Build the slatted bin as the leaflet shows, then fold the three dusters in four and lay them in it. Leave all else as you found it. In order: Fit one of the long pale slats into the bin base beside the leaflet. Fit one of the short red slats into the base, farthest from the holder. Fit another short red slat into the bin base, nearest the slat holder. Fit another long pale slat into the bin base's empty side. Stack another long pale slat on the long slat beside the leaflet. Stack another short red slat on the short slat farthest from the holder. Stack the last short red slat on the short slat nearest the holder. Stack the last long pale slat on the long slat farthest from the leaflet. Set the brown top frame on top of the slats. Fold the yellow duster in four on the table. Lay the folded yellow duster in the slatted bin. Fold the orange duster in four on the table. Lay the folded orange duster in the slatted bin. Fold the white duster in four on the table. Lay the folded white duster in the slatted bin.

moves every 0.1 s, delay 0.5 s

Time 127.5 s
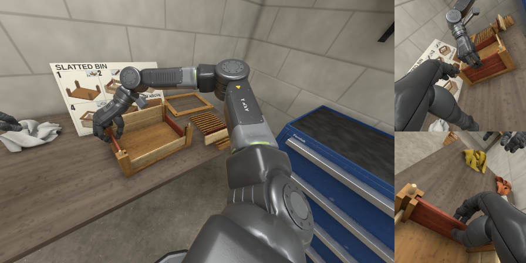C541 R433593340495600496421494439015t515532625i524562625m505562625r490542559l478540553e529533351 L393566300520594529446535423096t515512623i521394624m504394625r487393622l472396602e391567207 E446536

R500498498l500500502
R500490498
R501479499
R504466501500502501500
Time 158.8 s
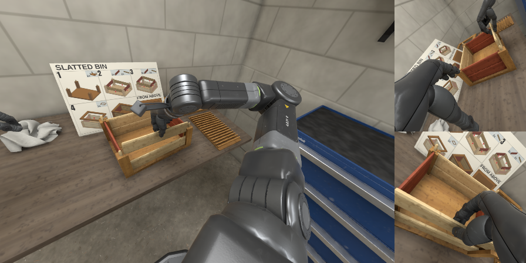C541 R475584342495600500441497581003t514537624i523555626m507556625r490543556l478542551e568542346 L393566300520594529446535423096t515512623i521394624m504394625r487393622l472396602e391568207 E446536

hold
Ri498486494m498489494
hold
hold
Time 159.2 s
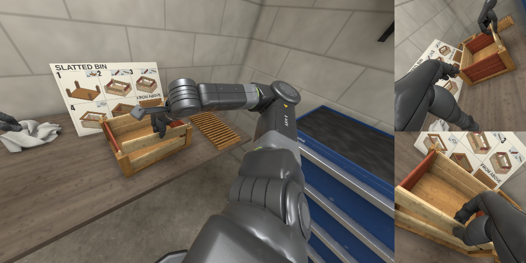C541 R475585342495600501441497581003t514537624i523555626m507556625r490543556l478542551e568542346 L393566300520594529446535423096t515512623i521394624m504394625r487393622l472396602e391568207 E446536

hold
R500498497502500499500
R500497497503500497500
R500496497504501496500
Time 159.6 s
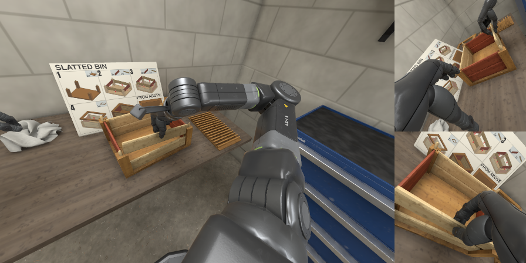C541 R475585342496600500441497581003t514537624i523555626m507556625r490543556l478542551e568542346 L393566300520594529446535423096t515512623i521394624m504394625r487393622l472396602e391568207 E446536

R500495497504501496500
R500496497504500497500
R500496498504500497500
hold
hold
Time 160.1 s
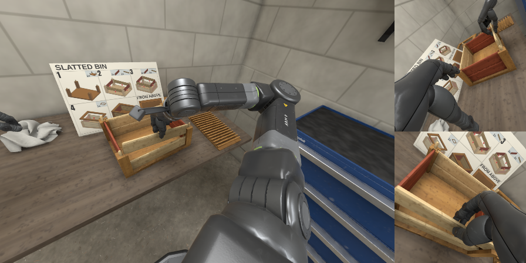C541 R475585342498600503441497581003t514537624i524555626m506556625r490543556l478542551e566540346 L393566300520594529446535423096t515512623i521394624m504394625r487393622l472396602e391568207 E446536

hold
hold
R500498499501500499500
R500497499
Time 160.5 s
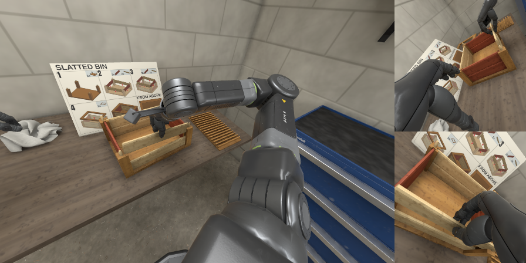C541 R475583342502600508441495581003t514537624i524555626m506556625r490543556l478542551e563537347 L393566300520594529446535423096t515512623i521394624m504394625r487393622l472396602e391568207 E446536

R500496499502501498500
R500495499502501498500
R500497499502501498500
R500499499502500498500
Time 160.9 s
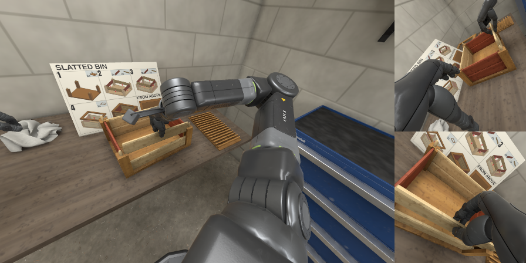C541 R475583342502600508442495581003t514537624i524555626m506556625r490543556l478542551e563537347 L393566300520594529446535423096t515512623i521394624m504394625r487393622l472396602e391568207 E446536

R499501498503500497500
R499502498503500497500
R500501498502500498500
hold
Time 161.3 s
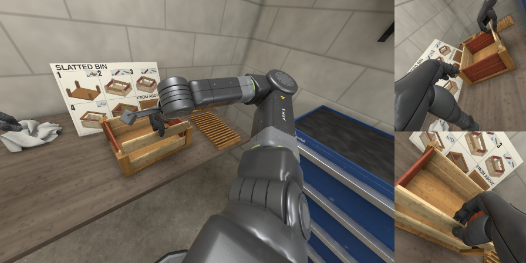C541 R475583342505599510442495581003t514537624i524555626m506556625r490543556l478542551e561535347 L393566300520594529446535423096t515512623i521394624m504394625r487393622l472396602e391567207 E446536

hold
hold
R501500499
R501502499499500500500
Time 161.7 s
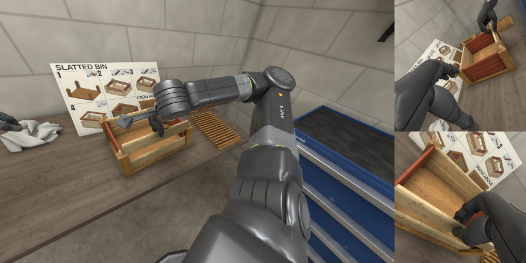C541 R475584342508599513442494581003t515537624i524555626m506556625r490543556l478542551e559533348 L393566300520594529446535423096t515512623i521394624m504394625r487393622l472396602e391568207 E446536

R501504499
R501504499
R501505499
R501505499
R501506500
R502506500
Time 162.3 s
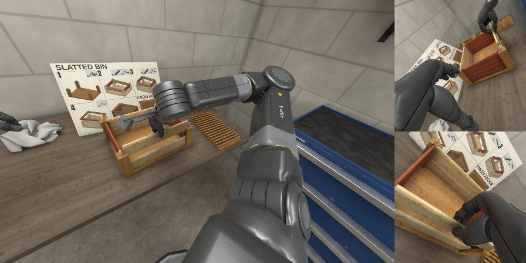C541 R475584342508599512442494581003t515537624i524555626m506556625r490543556l478542551e559534348 L393566300520594529446535423096t515512623i521394624m504394625r487393622l472396602e391568207 E446536

R502507500
R502506499
R502507499
R502507499
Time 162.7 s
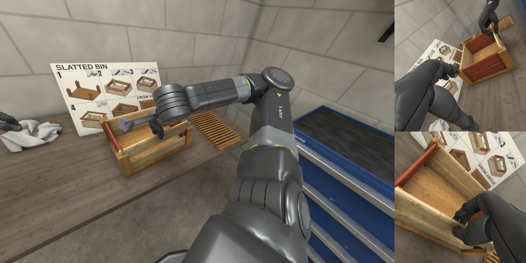C541 R475586342508599512442494581003t515537624i524555626m506556625r490543556l478542551e559534348 L393566300520594529446535423096t515512623i521394624m504394625r487393622l472396602e391568207 E446536

R502507499
R502506499
R502507499t504523491i497487495m499488494
R502507499
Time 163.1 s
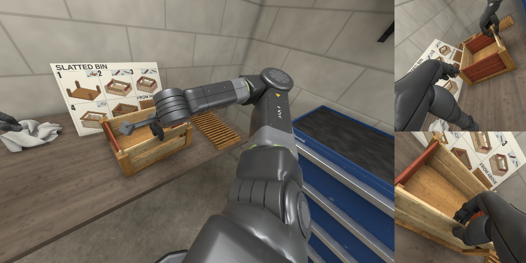C541 R475588342508599512442494581003t515537624i524555626m506556625r490543556l478542551e558535348 L393566300520594529446535423096t515512623i521394624m504394625r487393622l472396602e391568207 E446536

R502507499
R502507499
R501506499
R501499499
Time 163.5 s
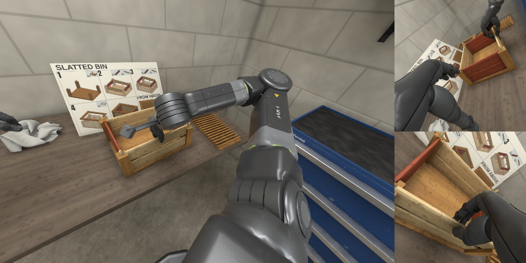C541 R475591342508599512442494581003t515537624i524555626m506556625r490543556l478542551e558535349 L393566300520594529446535423096t515512623i521394624m504394625r487393622l472396602e391568207 E446536

R501498499
hold
hold
hold
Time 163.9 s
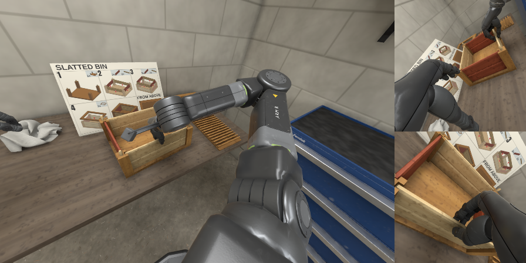C541 R475593342508599512442494581003t514537624i524555626m506556625r490543556l478542551e558536349 L393566300520594529446535423096t515512623i521394624m504394625r487393622l472396602e391568207 E446536

hold
Rt504522492i498488495
Rt502511497i499494498m499494497
Rt500499500i499500500m500501500
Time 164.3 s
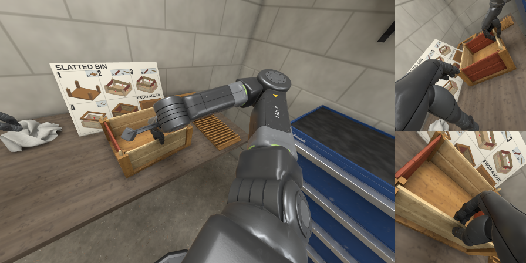C541 R475593342508599512442495581003t515537625i524555626m506556625r490543556l478542551e558536349 L393566300520594529446535423096t515512623i521394624m504394625r487393622l472396602e391568207 E446536

Ri499501500
Rt500499500i499502500m500501500
Rt500498500i500502500m500502500
Rt500497500i500503500m500503500
Rt500495499i500506499m500505499r500500503l500500502
Rt501497499i500505499m500503499r500500504l501498505
Rm500501500r501496505l500498503
Ri500501500r500498505l501498505
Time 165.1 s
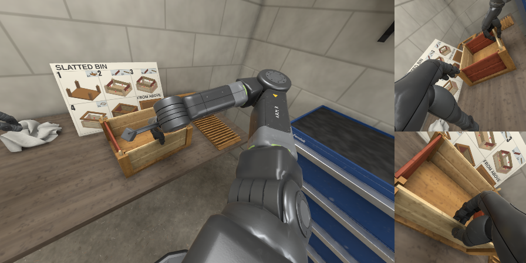C541 R475593342508599512442495581008t514535625i523558626m506559626r490543556l478542551e558536349 L393566300520594529446535423096t515512623i521394624m504394625r487393622l472396602e391568207 E446536

Ri500499500r500500503l501499504
Ri500499500r500501503l501499504
Rr500500502l500500502
Rl500500501
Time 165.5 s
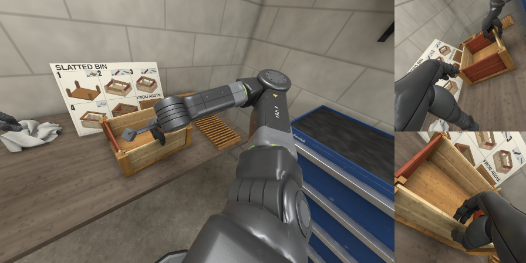C541 R475593342508599512442495581017t515531624i523563625m506563625r490542560l478540555e558536349 L393566300520594529446535423096t515512623i521394624m504394625r487393622l472396602e391568207 E446536

Rr500499501
R500497499r500499501
R500488499
R501476499t500496501i500504500m500504500
R502463501t500490501i500510500m500510500
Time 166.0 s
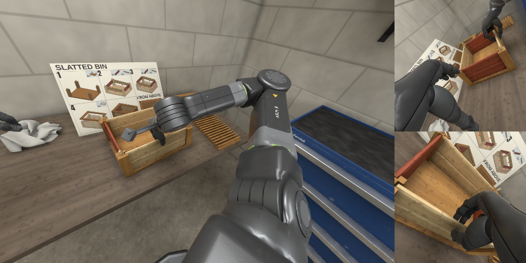C541 R475593342508599512442495581016t515531624i523562625m506563625r490541565l478539559e558536349 L393566300520594529446535423096t515512623i521394624m504394625r487393622l472396602e391568207 E446536

R504458507499500501500t500487500i500513500m500513500
R512468522498501501500t500490500
R520483536497502502500
R526495545497502502500
R526497547497502502500
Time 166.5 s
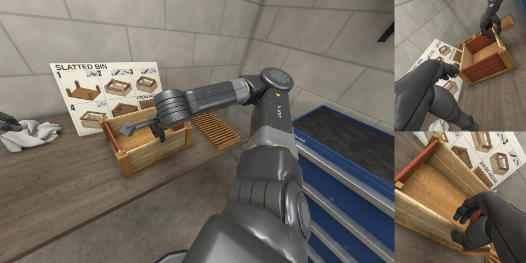C541 R476585342508599512442495581024t515527625i523566625m506567625r490540566l479539559e559533347 L393566300520594529446535423096t515512623i521394624m504394625r487393622l472396602e391568207 E446536

R525497545497502502500
R525496544498503502500
R525496544498503502500
R525497546498503502500
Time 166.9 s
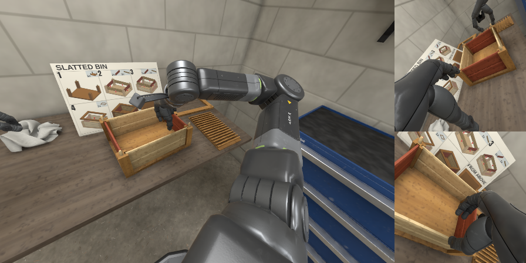C541 R482577354506599508443496582044t515517625i523576625m506576625r490540566l479539559e571542345 L393566300520594529446535423096t515512623i521394624m504394625r487393622l472396602e391568207 E446536

R524499546497502502500
R523503546498502502500
R519509545499501502500
R515515545500501501500
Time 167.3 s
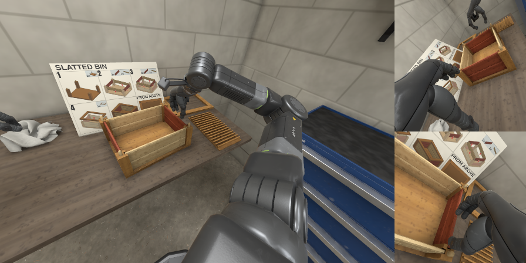C541 R492576373503600504446498584044t515517625i523576625m506576625r490540566l479539559e579553342 L393566300520594529446535423096t515512623i521394624m504394625r487393622l472396602e391568207 E446536

R512519545
R510521544
R509522544
R509523544
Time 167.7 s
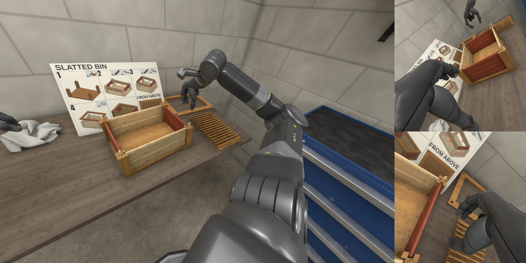C541 R501578391500600500448500586044t515517625i523576625m506576625r490540566l479539559e581557340 L393566300520594529446535423096t515512623i521394624m504394625r487393622l472396602e391568207 E446536

R510523543
R510523544e480484511
R509522544e474485513
R508521542e468487515
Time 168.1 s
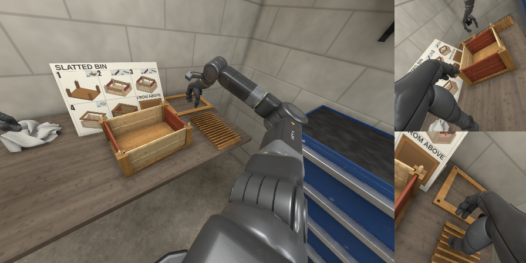C541 R505586409500600499449501586044t515517625i523576625m506576625r490540566l479539559e579554341 L393566300520594529446535423096t515512623i521394624m504394625r487393622l472396602e391568207 E446536

R506516534e469491514
R504512524
R501506512
hold
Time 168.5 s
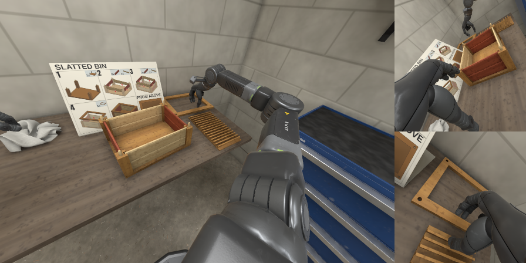C541 R510596427500600499449501586044t515517625i523576625m506576625r490540566l479539559e571548345 L393566300520594529446535423096t515512623i521394624m504394625r487393622l472396602e391567207 E446536

hold
hold
R500499498
R499502499
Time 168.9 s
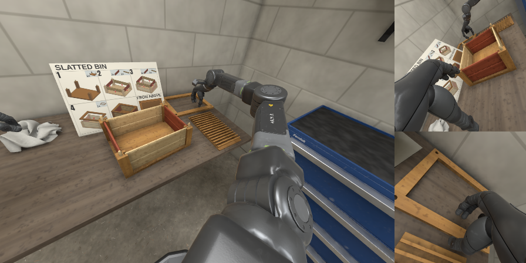C541 R512602438500600500449500586044t515517625i523576625m506576625r490540566l479539559e562546349 L393566300520594529446535423096t515512623i521394624m504394625r487393622l472396602e391568207 E446536

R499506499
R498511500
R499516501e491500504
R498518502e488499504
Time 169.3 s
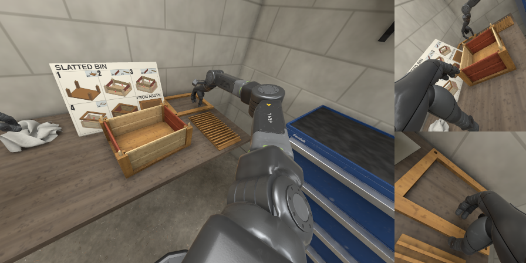C541 R512602438500600500449500586044t515517625i523576625m506576625r490540566l479539559e561546349 L393566300520594529446535423096t515512623i521394624m504394625r487393622l472396602e391568207 E446536

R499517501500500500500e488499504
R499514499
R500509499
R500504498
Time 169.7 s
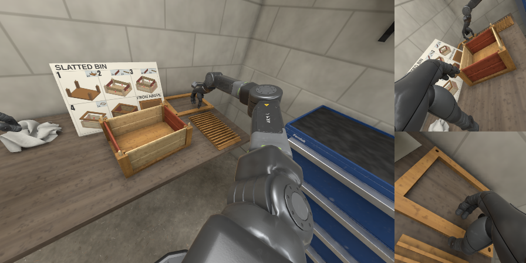C541 R511607439500600500449500586044t515517625i523576625m506576625r490540566l479539559e559547350 L393566300520594529446535423096t515512623i521394624m504394625r487393622l472396602e391568207 E446536

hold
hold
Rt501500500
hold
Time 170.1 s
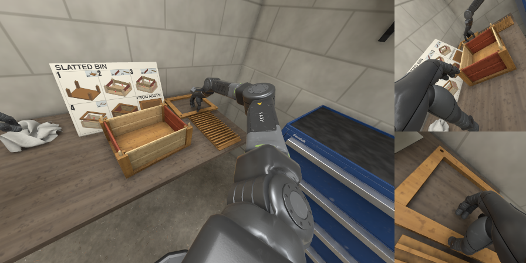C541 R510612440500600500449500586044t515517624i523576625m506576625r490540566l479539559e556546351 L393566300520594529446535423096t515512623i521394624m504394625r487393622l472396602e391568207 E446536

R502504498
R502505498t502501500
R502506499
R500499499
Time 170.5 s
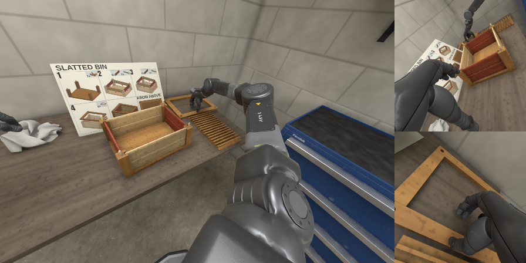C541 R510613440500600500449500586044t514517624i523576625m506576625r490540566l479539559e556547351 L393566300520594529446535423096t515512623i521394624m504394625r487393622l472396602e391568207 E446536

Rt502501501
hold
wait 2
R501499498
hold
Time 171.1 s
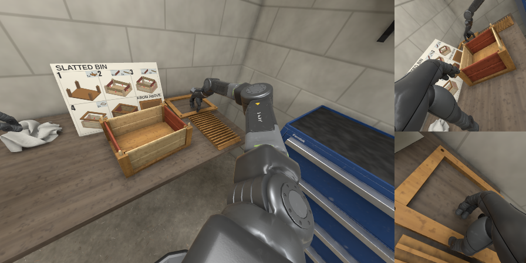C541 R510613440500600499449501586044t515517624i523576625m506576625r490540566l479539559e555546351 L393566301520594529446535423096t515512623i521394624m504394625r487393622l472396602e391568207 E446536

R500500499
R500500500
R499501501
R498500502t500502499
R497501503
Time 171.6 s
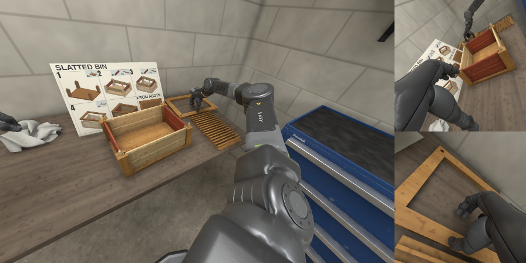C541 R510612440500600500449500586044t516517625i523576625m506576625r490540566l479539559e556546351 L393566300520594529446535423096t515512623i521394624m504394625r487393622l472396602e391568207 E446536

R498500504
R498500503t500504500
R498500503t500504500
R498500502
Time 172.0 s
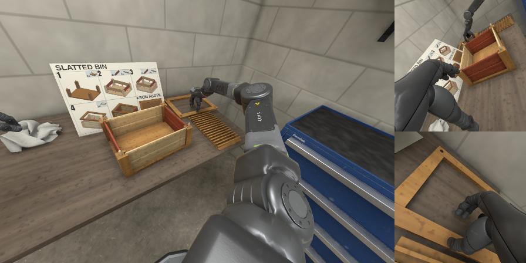C541 R510612441500600500449500586046t516515625i523576625m506576625r490540566l479539559e554547352 L393566300520594529446535423096t515512623i521394624m504394625r487393622l472396602e391568207 E446536

R498501502t500504500
hold
Rt500505500
hold
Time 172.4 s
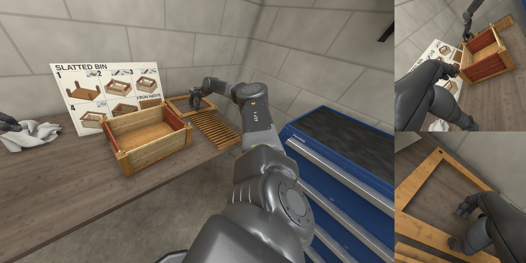C541 R509613443500600500449500586045t515516624i523576625m506576625r490540566l479539559e551547352 L393566300520594529446535423096t515512623i521394624m504394625r487393622l472396602e391568207 E446536

hold
R501497498
R503495498
R508494496
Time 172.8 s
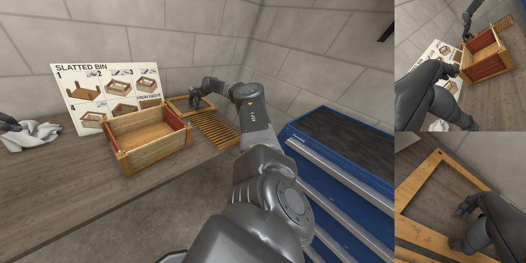C541 R508613443500600500449500586044t515517624i523576625m506576625r490540566l479539559e550548353 L393566300520594529446535423096t515512623i521394624m504394625r487393622l472396602e391568207 E446536

R512494493t499498500e513493497
R514496491
R515497491t500497500
R515499491
R515500492t500499500
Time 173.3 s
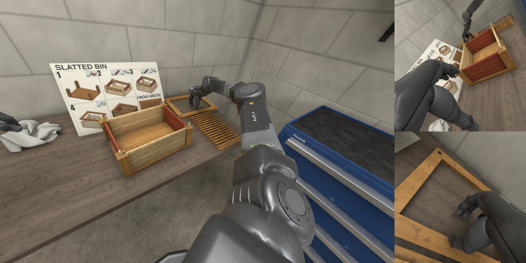C541 R510612443500600500449500586041t516521624i523576625m506576625r490540566l479539559e552547352 L393566300520594529446535423096t515512623i521394624m504394625r487393622l472396602e391568207 E446536

R511501494
R506502496
R502501497
hold
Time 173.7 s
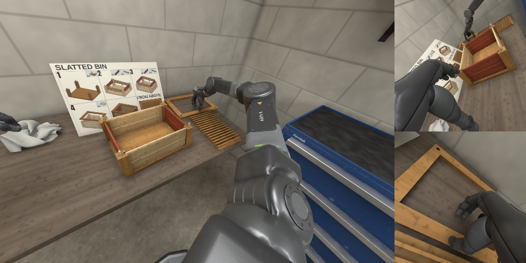C541 R515611440500600500449500586043t515518624i523576625m506576625r490540566l479539559e559546350 L393566300520594529446535423096t515512623i521394624m504394625r487393622l472396602e391568207 E446536

hold
hold
hold
hold
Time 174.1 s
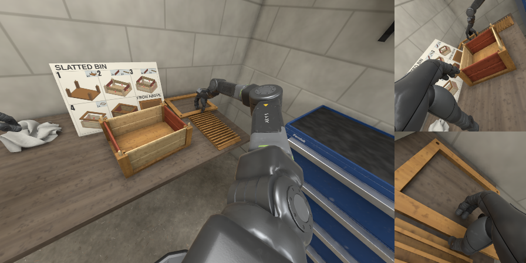C541 R518613439500600500449500586043t515518624i523576625m506576625r490540566l479539559e562546349 L393566300520594529446535423096t515512623i521394624m504394625r487393622l472396602e391568207 E446536

R499500498
R499501498
R499501498
R499500499
R499499500
R498498501
R498498501
R499498501
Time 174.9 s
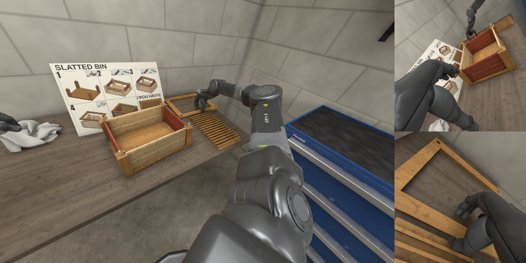C541 R518613439500600500449500586043t515518624i523576625m506576625r490540566l479539559e561546349 L393566300520594529446535423096t515512623i521394624m504394625r487393622l472396602e391568207 E446536

R499498501
R498498502
R498498502
R498498501
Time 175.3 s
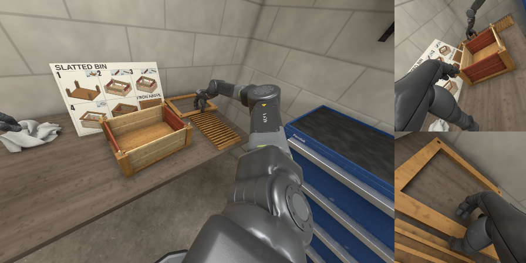C541 R517613440500600500449500586044t515517624i523576625m506576625r490540566l479539559e560546350 L393566300520594529446535423096t515512623i521394624m504394625r487393622l472396602e391568207 E446536

R499498500t500502500
hold
hold
Rt500503500
